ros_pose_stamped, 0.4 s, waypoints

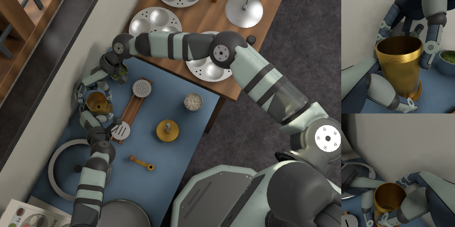R 616 -5 89, -37 48 -79, 80 60 0, 69, tips 13 -1 104, 20 80 105, 5 80 105, -9 34 55. L 608 -2 16, 13 -66 -74, -98 -20 0, 64, tips 12 0 105, 20 -76 106, 6 -77 106, -9 -36 46. Base. Camera 252 124 1272, 13 -19 -97, -80 -61 1
right_pose: {position: {x: 0.6164, y: -0.0053, z: 0.0885}, orientation: {x: -0.424, y: -0.847, z: -0.142, w: 0.288}}
right_gripper: {position: 0.0686}
right_thumb: {thumb_x: 0.0126, thumb_y: -0.0013, thumb_z: 0.1045}
right_index: {index_x: 0.0201, index_y: 0.0799, index_z: 0.1055}
right_middle: {middle_x: 0.0052, middle_y: 0.0799, middle_z: 0.1049}
right_ring: {ring_x: -0.0085, ring_y: 0.0337, ring_z: 0.0554}
left_pose: {position: {x: 0.6082, y: -0.0015, z: 0.0159}, orientation: {x: 0.723, y: -0.589, z: 0.278, w: 0.228}}
left_gripper: {position: 0.0637}
left_thumb: {thumb_x: 0.0125, thumb_y: -0.0004, thumb_z: 0.1048}
left_index: {index_x: 0.0199, index_y: -0.0762, index_z: 0.1061}
left_middle: {middle_x: 0.0063, middle_y: -0.0773, middle_z: 0.1056}
left_ring: {ring_x: -0.0087, ring_y: -0.0363, ring_z: 0.0464}
base: {forward: 0.0000, left: 0.0000, turn_left: 0.000}

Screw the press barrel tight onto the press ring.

right_pose: {position: {x: 0.6156, y: -0.0044, z: 0.0886}, orientation: {x: -0.389, y: -0.862, z: -0.132, w: 0.297}}
right_gripper: {position: 0.0602}
right_thumb: {thumb_x: 0.0126, thumb_y: -0.0003, thumb_z: 0.1044}
right_index: {index_x: 0.0201, index_y: 0.0723, index_z: 0.1054}
right_middle: {middle_x: 0.0052, middle_y: 0.0715, middle_z: 0.1049}
right_ring: {ring_x: -0.0085, ring_y: 0.0337, ring_z: 0.0560}
left_pose: {position: {x: 0.6081, y: -0.0018, z: 0.0141}, orientation: {x: 0.724, y: -0.589, z: 0.275, w: 0.232}}
left_gripper: {position: 0.0483}
left_thumb: {thumb_x: 0.0159, thumb_y: -0.0391, thumb_z: 0.0997}
left_index: {index_x: 0.0170, index_y: -0.0579, index_z: 0.1057}
left_middle: {middle_x: 0.0059, middle_y: -0.0557, middle_z: 0.1031}
left_ring: {ring_x: -0.0087, ring_y: -0.0358, ring_z: 0.0468}
base: {forward: 0.0000, left: -0.0002, turn_left: 0.000}
